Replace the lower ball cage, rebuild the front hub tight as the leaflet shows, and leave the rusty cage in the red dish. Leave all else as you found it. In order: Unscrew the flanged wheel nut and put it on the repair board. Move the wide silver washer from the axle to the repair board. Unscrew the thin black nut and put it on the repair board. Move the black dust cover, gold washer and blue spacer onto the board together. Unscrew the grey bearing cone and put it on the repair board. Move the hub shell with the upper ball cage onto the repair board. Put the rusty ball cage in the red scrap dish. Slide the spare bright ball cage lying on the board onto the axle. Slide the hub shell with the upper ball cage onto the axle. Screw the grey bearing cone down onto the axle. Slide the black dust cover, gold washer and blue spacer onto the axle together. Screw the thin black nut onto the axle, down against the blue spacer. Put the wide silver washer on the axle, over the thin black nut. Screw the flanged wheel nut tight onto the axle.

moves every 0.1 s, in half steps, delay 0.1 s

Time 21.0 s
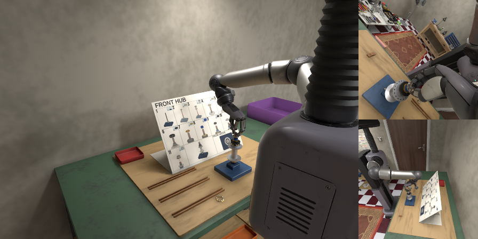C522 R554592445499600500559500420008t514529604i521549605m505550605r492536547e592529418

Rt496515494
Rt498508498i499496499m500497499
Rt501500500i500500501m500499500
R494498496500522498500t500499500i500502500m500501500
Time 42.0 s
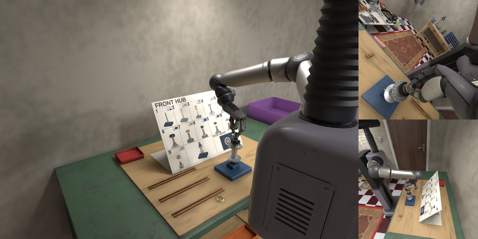C522 R554591444500600500559500419008t512528604i520549605m505548605r492536547e592527417

Rt501509497m500497499
Rt501508498m500498499
Rt500504499i499497499m500499500
R500498498500500500500t499500500i500500499m499500500
R500498498500522500500t500499500i500501500m500502500
R500498498500562500500t500498500i500503500m500503500
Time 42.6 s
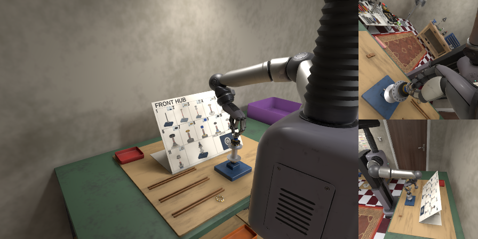C522 R554591444500600500557500418011t511526604i520550605m504548605r492536547e592527417

R500498498500602500500t500496500i500504500m500504500e540522495
R500498498500622500500t501494500i500506500m500508500r500499502
R500498498500630500500r500499504
R500498498500632500500t501498500r500498505
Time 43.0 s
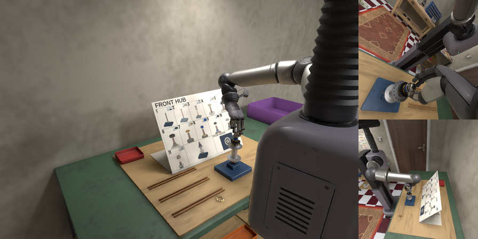C522 R554591445500600500498500400022t512521604i520556605m505555605r492535548e600531416

R500498496500632500500i500502500r500499505
R500498496500632500500i500501500r500499505
R498498496500630502500m501501500
R496498496500630502500r500500502
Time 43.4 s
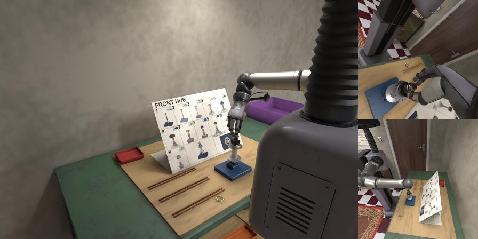C522 R555591445501600501429501430024t512521604i520557605m505557605r492533554e617542408

R494498498498632502500e573632426
R496498498498632502500
R498498498500634502500
R500498498500632500500
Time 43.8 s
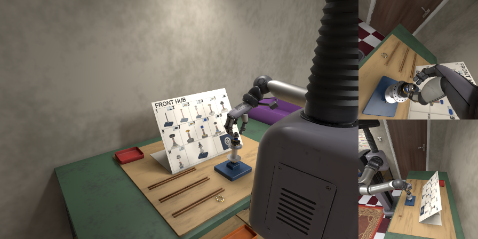C522 R554591444501600500400501498024t512521604i520557605m506558605r492533555e628562396

R500496500500632500500e525546448
R498498500500632502500
R498498500502632502500
R496498500502632500500
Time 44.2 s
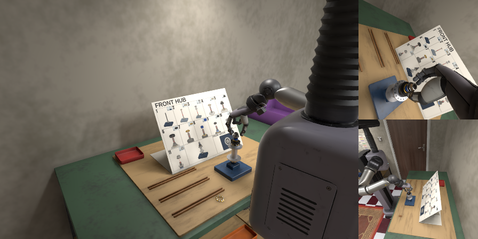C522 R554591444501600499427501568024t512521604i520557605m506558605r492533555e631567389

R498498500502632500500
R496496502502634500500
R498498502502634502500
R498496502502634500500
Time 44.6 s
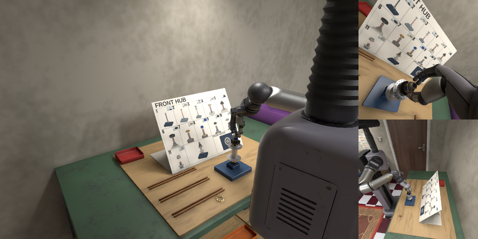C522 R554591444500600498495502600024t512521604i520557605m506558605r492533555e627557398

R498498500502634500500
R498496500502632498500
R498496500504610498500
R498496498504568498500
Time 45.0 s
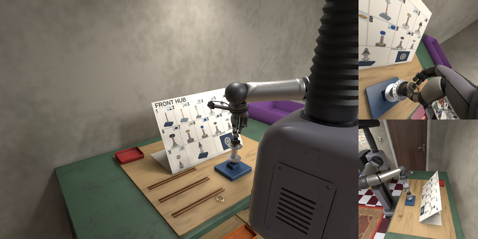C522 R554591444500600499564501577024t512521604i520557605m506558605r492533555e613537411

hold
R500498498500510500500
hold
hold
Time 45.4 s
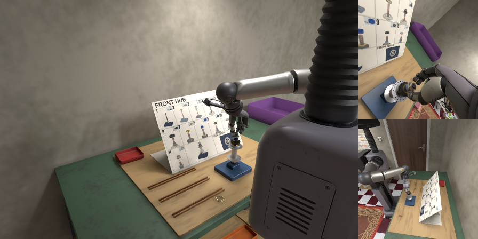C522 R554591444500600500574500567024t512521604i520557605m506558605r492533555e609535412

hold
R498498498500498500500t500504500i500496500m500496500
Rt500505500m500495500
Ri500496500
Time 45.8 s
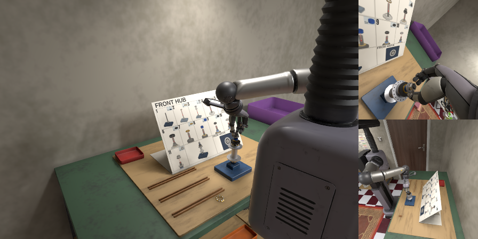C522 R554591444500600500574500568019t512523604i520555605m506555605r492533555e609535412

Rt500504500i500495500m500495500
Rt500504500m500495500
Rt500504500i500495500m500495500
Rt500499500m500499500
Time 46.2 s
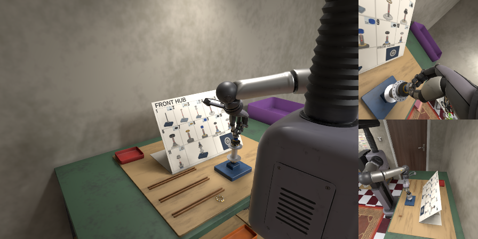C522 R554591444500600500573500568011t512526605i520550606m506550606r492533555e609535412

R500500498500496500500t501505498i500498499m499498498
R498500498500474500500t501511496i499496498m499496497r500500498
R498500498500444500500t502516495i499495498m499494497
R500498498500410500500t501509498i499496499m500496499r500500497
R500498498500384502500t500508498
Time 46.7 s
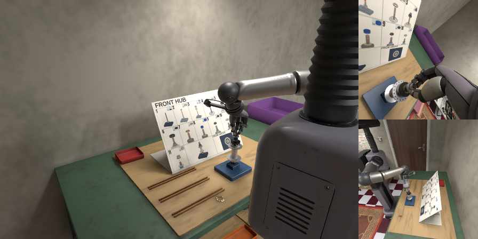C522 R554591444500600500559500580009t513528604i520550605m505550604r492534553e616540409

R500498498500370500500t499508497r500500498
R500498498502366500500t499510496i499495498m500495498r500500498
R498498498502364500500t499512496i499494498r500500498
R498500498502364500500m500494497r500500498
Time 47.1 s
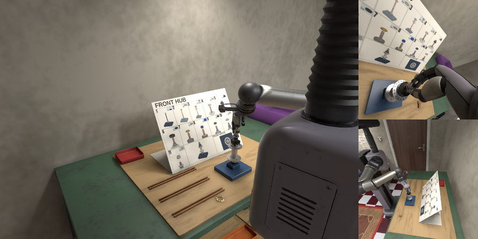C522 R554591444500600498490502599009t514528604i520550605m505550605r492534551e628562396

R500498500502364500500r500500498
R500498500502364502500r500501498
R500498500502364502500t499511496
R498498500502364502500e486484527
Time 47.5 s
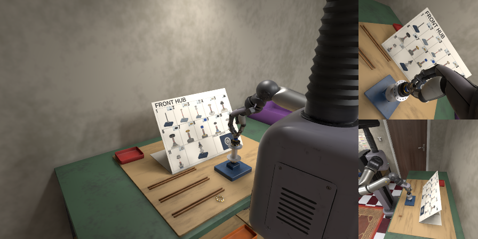C522 R554591444501600498422502563008t513529604i520549605m505550605r492534548e631566390

R498498500502364502500
R498498498502364502500r500501499
R498498498500364502500
R498498498500364502500
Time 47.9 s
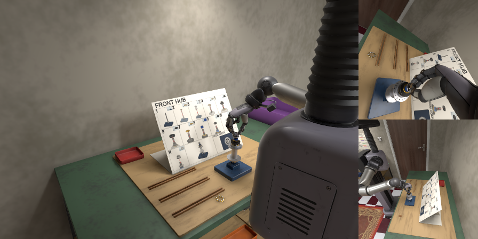C522 R554591444501600500401501489008t513529604i520549605m505550605r492535548e626558399

R498498498500364502500
R498498500500364502500
R498498498500364502500
R496498498500364502500
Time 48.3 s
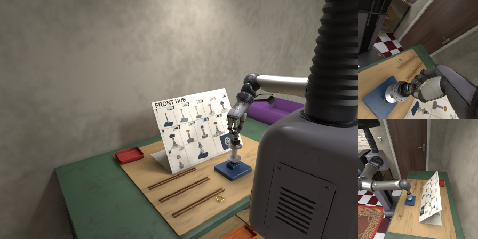C522 R554591445501600500438500422008t512528604i520549605m505550605r492535547e612536411

R496498498500364502500
R496498498500364500500e410468528
R498498496500364500500
R498498496500370500500
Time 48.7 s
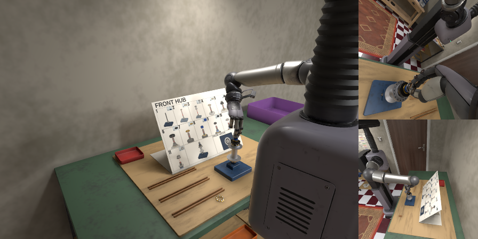C522 R554591445500600500512500401008t512528604i520549605m505550604r492535547e596529417

R498498496500408500500
R498498496500450500500
hold
hold
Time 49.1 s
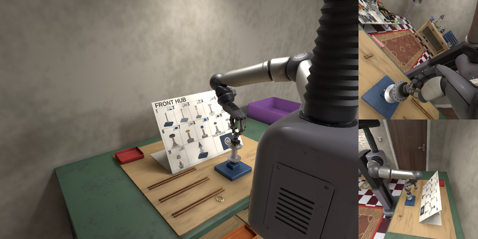C522 R554591445500600499558499419009t513528604i520548605m505550604r492535547e591527417

hold
hold
R498498496502500500500t499506498i499498499m500497499
R498498496502506500500t499500500i500499500m500499500
R498498496502544500500t500499500i500501500m500502500
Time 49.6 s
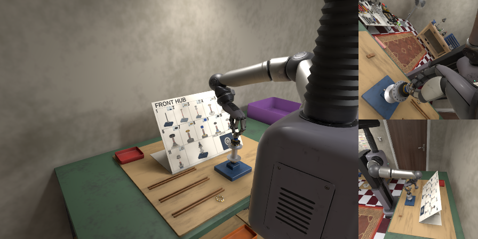C522 R554591445500600499559499419010t513527604i520549605m505550605r492535547e591527417

R500498496502588500500t500498500i500503500m500503500
R500498498502622502500t500497500i500504500m500504500
R500498498500636500500t500495500i500507500m500505500r500499502
R500498498500638500500t500496500i500507500m500505500r500499504e590540474
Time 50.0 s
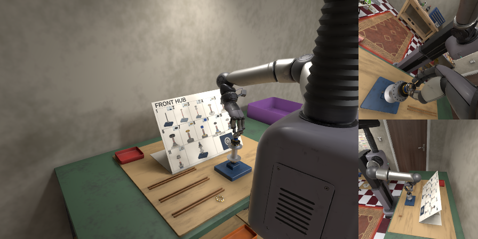C522 R554591445500600501504501400018t513523604i520553605m506554605r492535547e598529416

R500498498500638500500i500504500r500499506
R500498498500638502500
R500498498500638502500r500499504
R496500496498638502500
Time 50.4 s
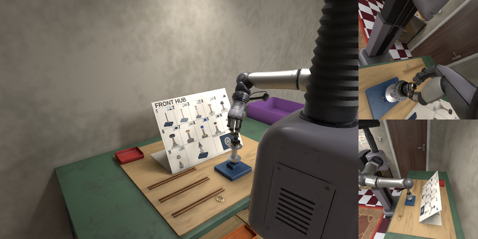C522 R555591445501600501431501428024t513521604i520557605m506557605r492534553e617541408

R494500496498638502500r500500502e575646425
R494498498500640502500
R498496498500640500500
R500496500500640500500e532570434
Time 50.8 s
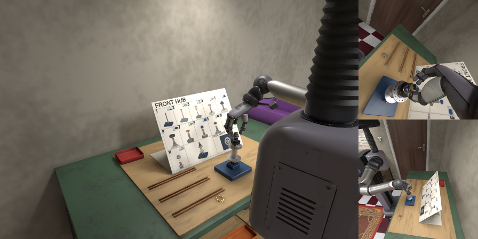C522 R554591444501600500400501500024t512521604i520557605m506557605r492534555e628563396

R500496500500640502500
R498498500502640502500
R498498500502640502500e505502492
R498498500502640500500
